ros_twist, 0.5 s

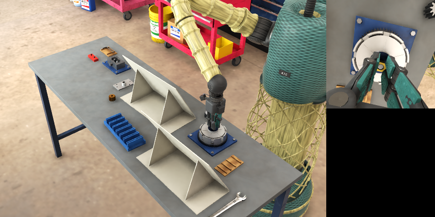R 583 -159 103, 0 1 -100, -95 31 0, 15. Camera 1828 531 1301, -61 -49 -62, -62 78 -1

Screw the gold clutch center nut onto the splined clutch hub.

twist: {linear: {x: 0.000, y: 0.000, z: -0.001}, angular: {x: -0.01, y: 0.01, z: -1.97}}
gripper: {position: 0.011}
